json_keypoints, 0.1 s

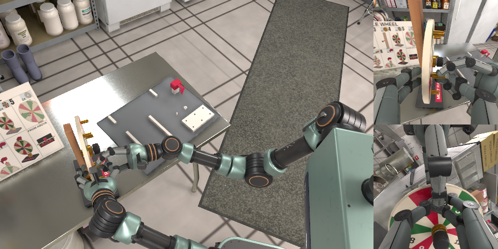R 731 -69 251, 84 53 10, 19 -46 87, 0, tips 0 -7 145, 12 12 147, -12 -1 143. L 736 -49 262, 49 -73 -47, -83 -56 0, 52, tips 0 35 145, 12 -35 146, -12 -34 146. Base. Camera 438 333 1127, 6 -58 -81, -98 -20 8
{"right": {"points": [630.6, -133.4, 239.4, 729.4, -64.7, 242.6, 733.2, -73.8, 260.0], "thumb": [0.0, -6.9, 144.7], "index": [11.5, 12.4, 146.6], "middle": [-11.5, -1.0, 142.8]}, "left": {"points": [677.2, 38.9, 319.4, 706.0, -69.0, 262.5, 766.0, -28.8, 262.4], "thumb": [0.0, 34.9, 145.4], "index": [11.5, -34.7, 146.4], "middle": [-11.5, -34.3, 146.5]}, "base": [0.0, 0.0, 0.000]}

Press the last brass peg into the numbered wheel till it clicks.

{"right": {"points": [630.6, -133.3, 239.4, 729.4, -64.6, 242.7, 733.2, -73.7, 260.1], "thumb": [0.0, 10.2, 135.7], "index": [11.5, -12.4, 133.9], "middle": [-11.5, -8.3, 139.0]}, "left": {"points": [679.5, 35.5, 318.1, 708.3, -72.4, 261.3, 768.5, -32.0, 261.2], "thumb": [0.0, 34.4, 145.2], "index": [11.5, -34.9, 146.3], "middle": [-11.5, -34.2, 146.6]}}
